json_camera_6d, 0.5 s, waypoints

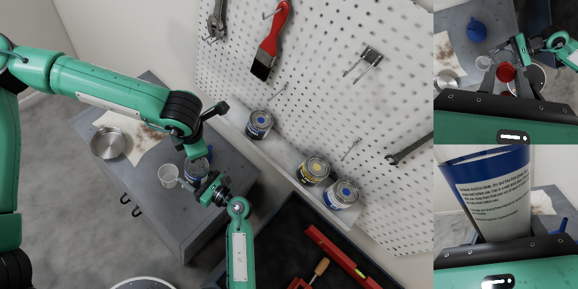R -94 95 930, -79 -49 36, 61 -67 42, 65. L -50 19 746, 10 39 91, 36 84 -40, 33. Camera 1090, 11 -46 -88
{"right": {"position": [-0.094, 0.095, 0.930], "rotation": [-0.030, -0.552, -0.834, 0.608, -0.672, 0.423], "gripper": 0.065}, "left": {"position": [-0.050, 0.019, 0.746], "rotation": [0.929, -0.365, 0.055, 0.356, 0.844, -0.400], "gripper": 0.033}}

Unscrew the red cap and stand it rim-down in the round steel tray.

{"right": {"position": [-0.093, 0.094, 0.928], "rotation": [-0.036, -0.553, -0.833, 0.610, -0.672, 0.420], "gripper": 0.061}, "left": {"position": [-0.050, 0.020, 0.748], "rotation": [0.196, -0.944, 0.267, 0.979, 0.205, 0.004], "gripper": 0.027}}
